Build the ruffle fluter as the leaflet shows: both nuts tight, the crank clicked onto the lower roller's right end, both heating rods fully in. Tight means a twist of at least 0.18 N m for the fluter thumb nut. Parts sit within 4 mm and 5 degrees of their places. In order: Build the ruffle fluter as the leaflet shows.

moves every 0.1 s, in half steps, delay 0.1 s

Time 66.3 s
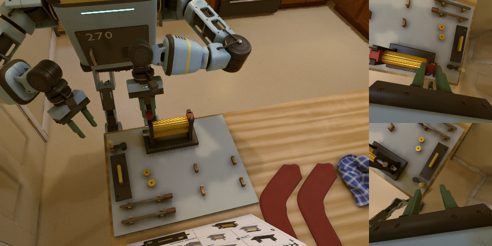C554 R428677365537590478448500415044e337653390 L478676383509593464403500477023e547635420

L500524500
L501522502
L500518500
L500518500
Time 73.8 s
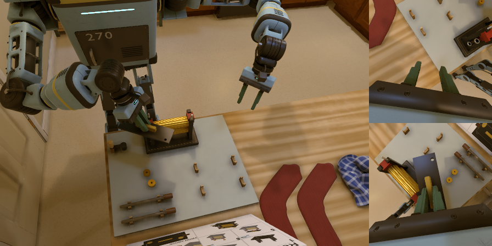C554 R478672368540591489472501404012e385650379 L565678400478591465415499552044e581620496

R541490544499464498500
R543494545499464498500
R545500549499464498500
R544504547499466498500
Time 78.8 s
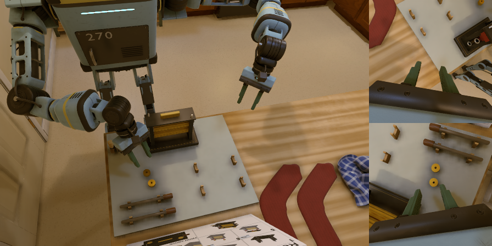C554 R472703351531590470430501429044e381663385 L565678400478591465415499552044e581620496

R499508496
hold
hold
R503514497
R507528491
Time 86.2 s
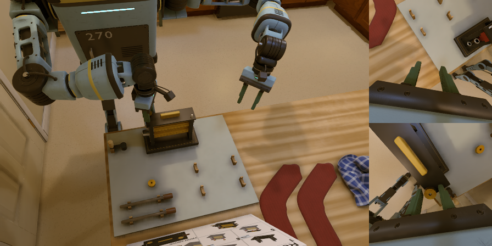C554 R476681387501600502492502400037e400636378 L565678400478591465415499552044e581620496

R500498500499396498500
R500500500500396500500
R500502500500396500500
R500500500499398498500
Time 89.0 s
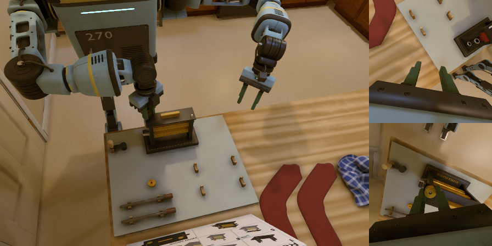C554 R477680387501600501572498569024e400627376 L565678400478591465415499552044e581620495

R501500502502608499500e501516502
R501500502501608502500
R501500502502606499500
R503500501502606499500
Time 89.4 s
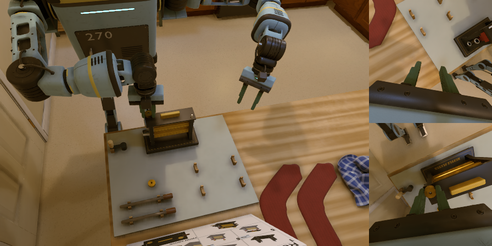C554 R476681386501600501600499496024e400630377 L565678399478591465415499552044e581620495

R503500501502608499500
R503500503502608499500
R503500503502606499500
R505500502502606499500
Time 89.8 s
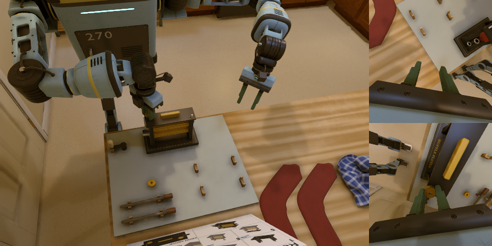C554 R476681387501600501566500425024e400632377 L565678400478591465415499552044e581620496

R504500500502608499500
R504500500502606499500
R504500500502606499500
R506500500502606499500
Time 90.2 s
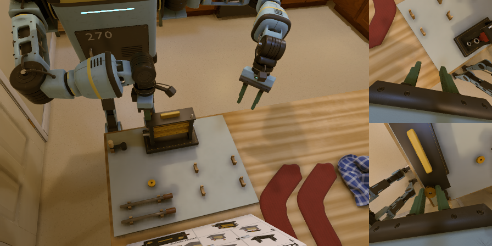C554 R476681387501600501492501400024e400634377 L565678400478591465415499552044e581620496

R506500500502608499500
R506500498502608499500e502502499
R506500498500606500500
R506500498499606498500
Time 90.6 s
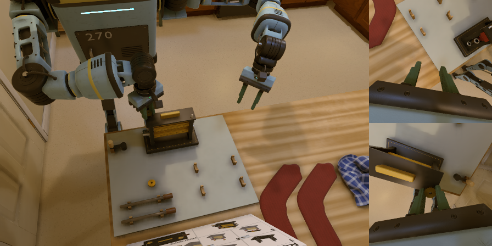C554 R476681387500600502423501437024e401636378 L565678400478591465415499552044e581620496

R506500498499608498500
R504500499500608500500e501502502
R503500497500608500500e497484497
R503500497500606500500
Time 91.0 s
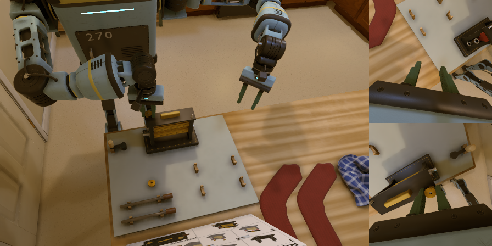C554 R476681387501600502401500512024e401637378 L565678400478591465415499552044e581620496

R503500497500606500500
R503498497500606500500
R501498497500600500500
R501498497500564500500
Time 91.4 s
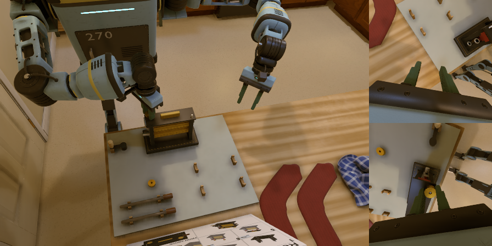C554 R476681387501600501439499579024e401638378 L565678400478591465415499552044e581620496

hold
hold
hold
R502498499500500500511
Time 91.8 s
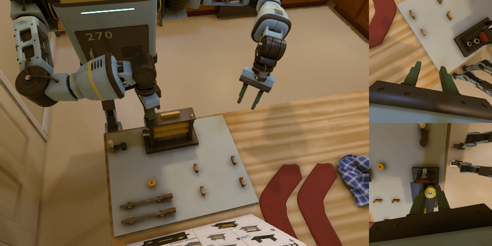C554 R476681387501600501455499589024e401639379 L565678400478591465415499552044e581620496

hold
R500500500
hold
R500500500500474500500
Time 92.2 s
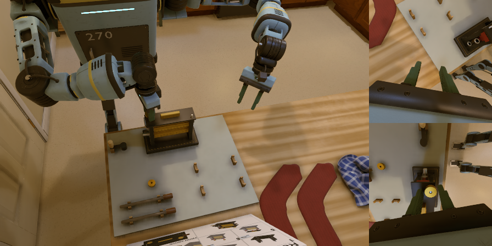C554 R477681387501600501455499589035e401639379 L565678400478591465415499552044e581620496

R500500500500432500500
R499500498500402500500
R497502499500392500500
R500502500500392500500
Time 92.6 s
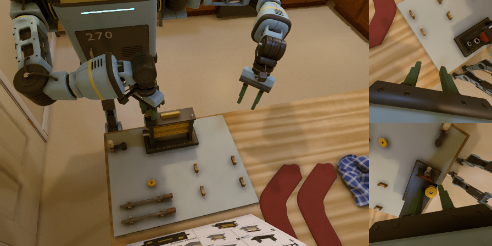C554 R477681387501600502415500553035e401637378 L565678400478591465415499552044e581620496

R500500500500390500500
R500498500499390498500
R500500500499392498500
R498500501500392500500
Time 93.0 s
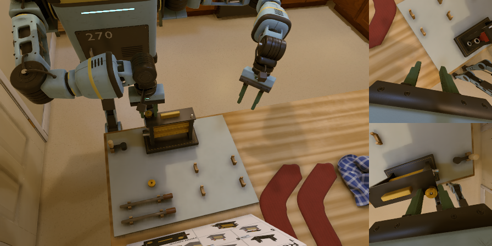C554 R477681387501600502403502474035e400634377 L565678400478591465415499552044e581620496

R500500500500392500500
R500500500499390498500
R500500500499390498500
R499500498500392500500
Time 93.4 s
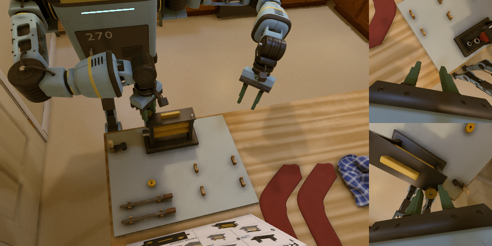C554 R476681387501600502453502412035e400631377 L565678400478591465415499552044e581620496

R500500500500392500500
R500500500500392500500
R500500500499390498500
R500500500499390498500
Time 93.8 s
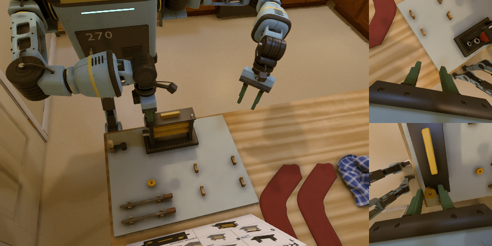C554 R477681387501600502533501405035e400629377 L565678400478591465415499552044e581620496

R500500500500390500500
R500500500500390500500
R500500500500390500500
R500500500500392500500
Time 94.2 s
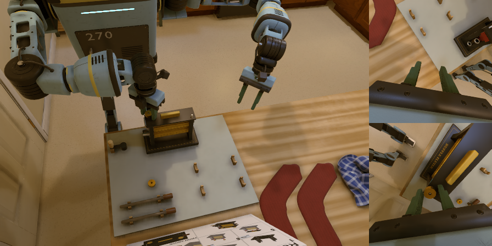C554 R477681387501600502592500460035e400627376 L565678400478591465415499552044e581620496

R500500500500392500500
R500500500499392498500
R500500500499390498500
R500500500500390500500
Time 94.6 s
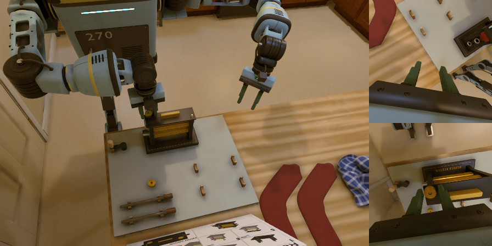C554 R477681387501600502592498540035e400626376 L565678400478591465415499552044e581620496

R500500500500392500500
R500500500500392500500
R500500500500390500500
R500500500500414500500
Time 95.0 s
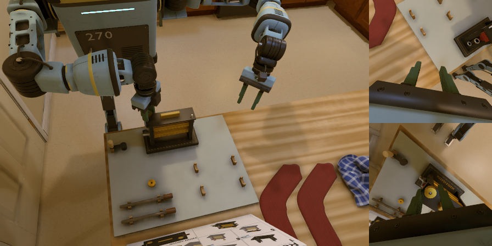C554 R477681387501600502533498594035e400625376 L565678400478591465415499552044e581620496

R500500500500460500500
hold
hold
R500500500499500498465
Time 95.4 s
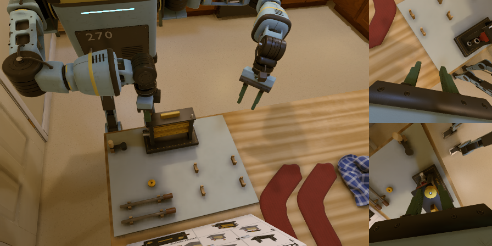C554 R477681387501600502505498600035e400624376 L565678400478591465415499552044e581620496

hold
R500500500500500500500
hold
R500500500500508500500
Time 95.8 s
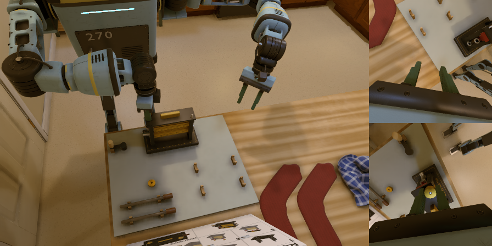C554 R477681387501600502505498600024e400624376 L565678400478591465415499552044e581620496

R500500500500544500500
R500500500501582502500
R500500500501598502500
R500500500500602500500
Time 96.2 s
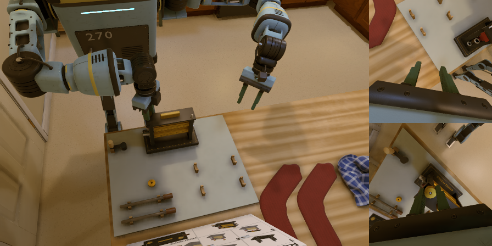C554 R477681387501600502545498589024e400625376 L565678400478591465415499552044e581620496

R500500500500602500500
R500500500501602502500
R500500500501602502500
R500500500500604500500
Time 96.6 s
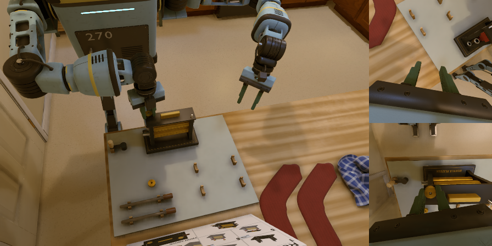C554 R476681387501600501594499533024e400626376 L565678400478591465415499552044e581620496

R501500502500602500500
R501500502500602500500
R503500501500602500500
R503500501500602500500
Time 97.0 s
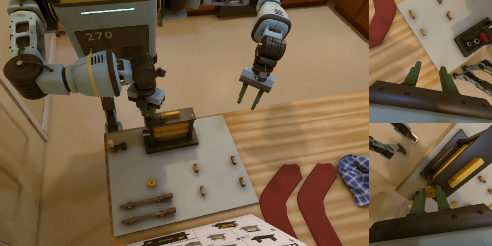C554 R476681387501600501591500458024e400627376 L565678400478591465415499552044e581620495

R503500501502602499500
R503500501502602499500
R503500501502602499500
R503500501502602499500
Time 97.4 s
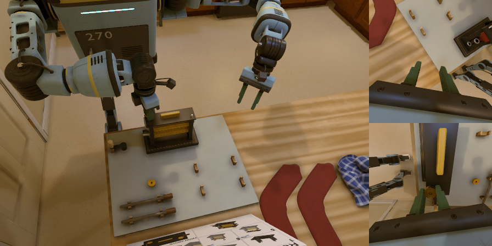C554 R476681387501600501536501407024e400628376 L565678400478591465415499552044e581620496

R504500500503602501500
R504500500503604501500
R504498499502604499500
R504498499500602500500
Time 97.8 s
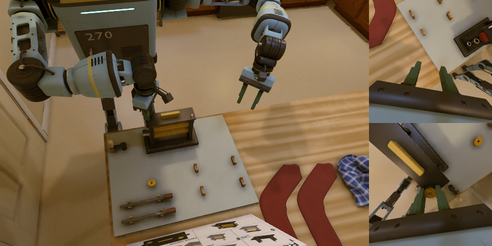C554 R476681387501600502460502408024e400630377 L565678400478591465415499552044e581620496

R504498499500602500500
R504498499500604500500
R504498499500602500500
R504498499500602500500
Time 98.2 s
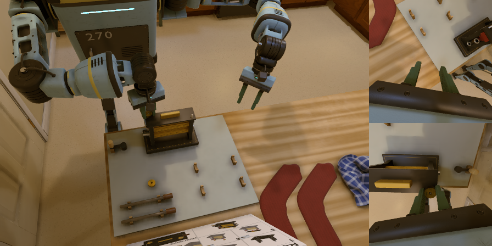C554 R476681387501600502407501462024e400632377 L565678400478591465415499552044e581620496

R504498499500602500500
R504498499500604500500
R504498499500604500500
R502498499500602500500
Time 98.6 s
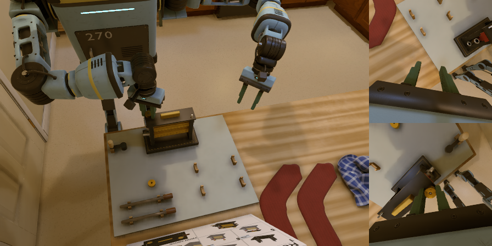C554 R476681387501600502407500538024e400635378 L565678400478591465415499552044e581620496

R502498499500602500500
R502498499500596500500
R502498499500560500500
hold
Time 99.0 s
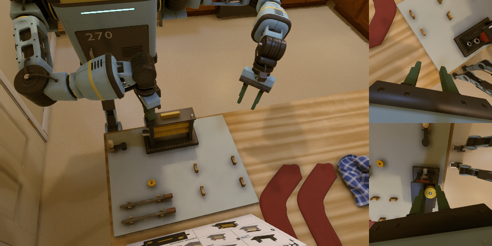C554 R476681387501600501454499589024e401638378 L565678400478591465415499552044e581620496

hold
hold
R502498499500500500511
hold
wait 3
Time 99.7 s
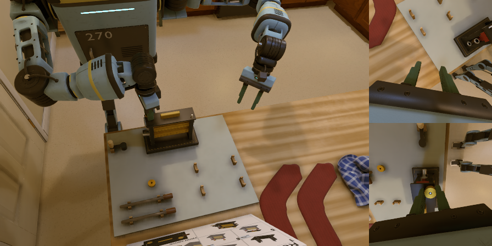C554 R476681387501600501458499591025e401638379 L565678400478591465415499552044e581620496

hold
R500500500500476500500
R500500500500436500500
R498500501500408500500
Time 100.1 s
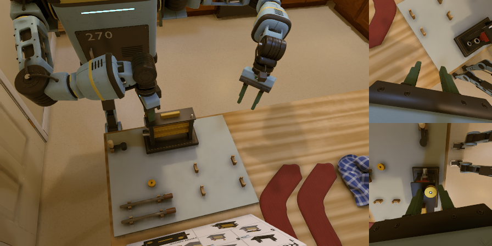C554 R477681387501600501452499587035e401638379 L565678400478591465415499552044e581620496

R499500498500398500500
R499500498500398500500
R500500500500398500500
R500500500499398498500
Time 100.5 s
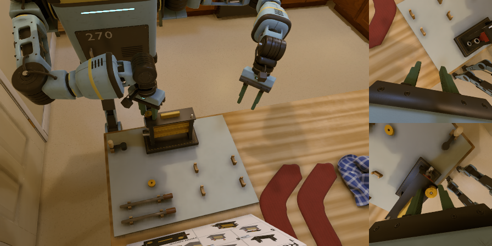C554 R477681387501600502406500533035e401635378 L565678400478591465415499552044e581620495

R500500500499398498500
R498500501500396500500
R500500500500396500500
R500500500500398500500
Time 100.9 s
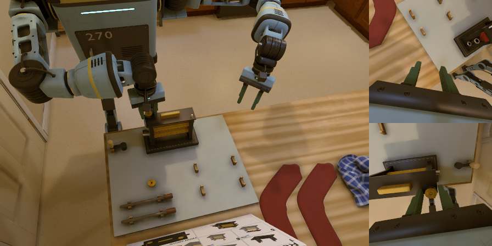C554 R476681387501600502409502458035e400632377 L565678400478591465415499552044e581620495

R500500500500398500500
R500500500499398498500
R500500500499398498500
R500500500500398500500
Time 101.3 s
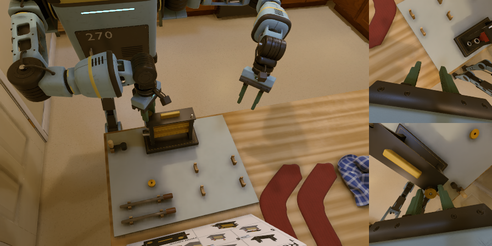C554 R477681387501600502465502406035e400630377 L565678400478591465415499552044e581620496

R500500500500398500500
R500500500500398500500
R500500500499398498500
R500500500499398498500
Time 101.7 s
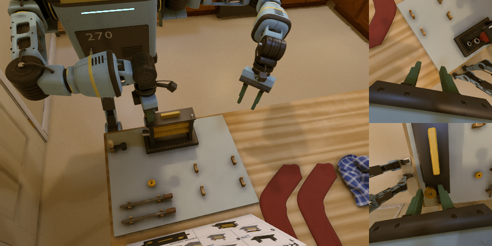C554 R476681387501600502540501408035e400628377 L565678400478591465415499552044e581620496

R500500500500396500500
R500500500500398500500
R500500500500398500500
R500500500500398500500
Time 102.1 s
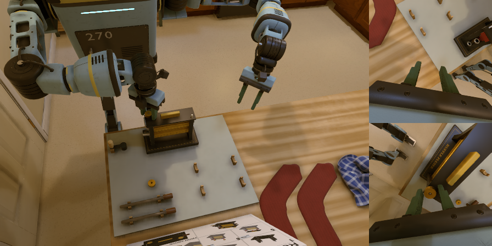C554 R477681387501600502593500463035e400627376 L565678400478591465415499552044e581620496

R500500500500398500500
R500500500499398498500
R500500500499398498500
R500500500500398500500
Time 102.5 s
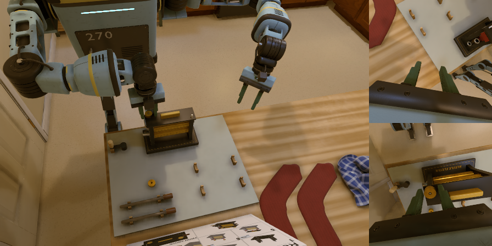C554 R477681387501600502593498538035e400625376 L565678400478591465415499552044e581620496

R500500500498398501500
R500500500498398501500
R500500500500398500500
R500500500500422500500
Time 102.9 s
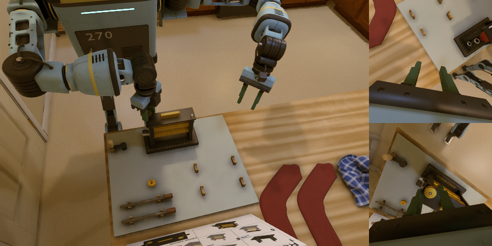C554 R477681387501600501540499592035e400624376 L565678400478591465415499552044e581620496

R500500500500462500500
R500500500500490500500
hold
hold
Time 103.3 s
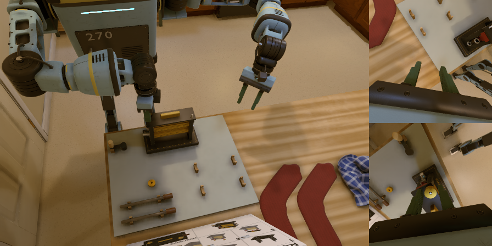C554 R477681387501600501505499600035e400624376 L565678400478591465415499552044e581620496

R500500500500500500465
hold
hold
hold
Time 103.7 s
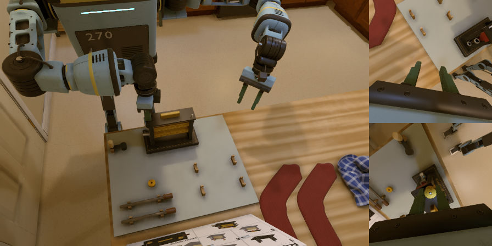C554 R477681387501600501505498600025e400624376 L565678400478591465415499552044e581620496

R500500500500524500500
R500500500500564500500
R500500500500592500500
R500500500500602500500
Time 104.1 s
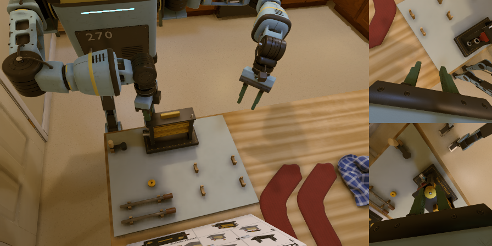C554 R477681387501600501527498596024e400624376 L565678400478591465415499552044e581620496

R500500500500602500500
R500500500500602500500
R500500500500602500500
R500500500502602499500
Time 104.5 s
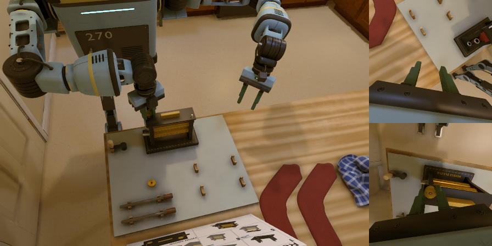C554 R476681387501600501586498551024e400625376 L565678400478591465415499552044e581620495

R500500500502602499500
R501500502500602500500
R503500501500604500500
R503500501502604499500
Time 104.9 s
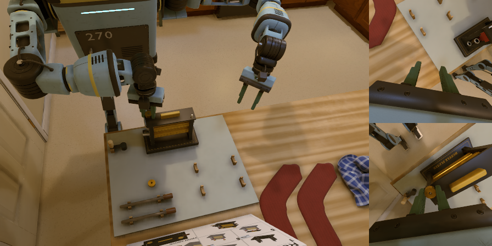C554 R476681387501600501597499477024e400626376 L565678400478591465415499552044e581620496

R503500501502602499500
R503498501500602500500
R503498501500602500500
R503498501502602499500
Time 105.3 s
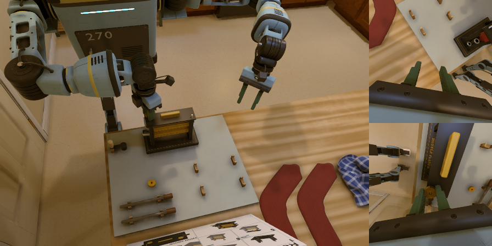C554 R476681387501600501553500415024e400628376 L565678400478591465415499552044e581620496

R503498501502602499500
R502498499502602499500
R502498499502602499500
R504498499500604500500
